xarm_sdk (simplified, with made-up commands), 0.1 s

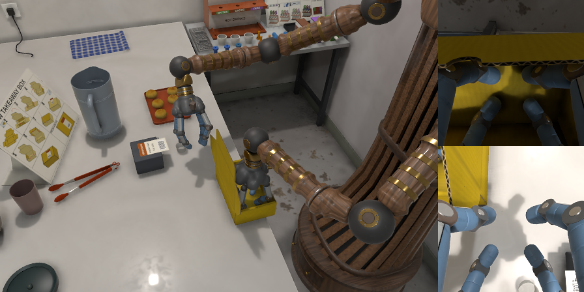R 759 -195 891, -3 57 -82, 74 -54 -40, 60, tips 0 -39 179, 39 0 179, 0 40 179, -40 0 179. L 609 21 768, 4 4 -100, -73 69 -1, 45, tips 0 32 175, 31 0 174, 0 -33 176, -38 0 178. Base. Camera 919 797 1836, -18 -70 -69, -97 25 0
right.set_servo_cartesian([759.0, -194.8, 891.1, -153.9, -24.0, 42.6])
right.set_gripper_position(259)
right.move_thumb(0.0, -39.4, 179.2)
right.move_index(39.3, -0.2, 179.0)
right.move_middle(0.0, 39.8, 178.7)
right.move_ring(-39.6, 0.3, 178.8)
left.set_servo_cartesian([608.5, 20.7, 767.8, -179.5, 3.3, -133.5])
left.set_gripper_position(198)
left.move_thumb(0.0, 32.1, 175.1)
left.move_index(31.0, -0.5, 174.4)
left.move_middle(-0.1, -33.0, 175.8)
left.move_ring(-38.0, -0.1, 177.6)
base.move(0.0, 0.0, 0.0)

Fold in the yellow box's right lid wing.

right.set_servo_cartesian([730.7, -186.7, 889.2, -153.4, -23.8, 41.9])
right.set_gripper_position(261)
right.move_thumb(0.0, -39.5, 179.2)
right.move_index(39.6, -0.2, 178.9)
right.move_middle(0.0, 39.2, 178.6)
right.move_ring(-39.9, 0.3, 178.8)
left.set_servo_cartesian([608.2, 21.7, 754.1, -179.0, 3.6, -133.5])
left.set_gripper_position(259)
left.move_thumb(0.0, 40.0, 179.0)
left.move_index(39.0, 0.2, 178.1)
left.move_middle(-0.1, -39.3, 178.6)
left.move_ring(-39.3, -0.1, 178.1)
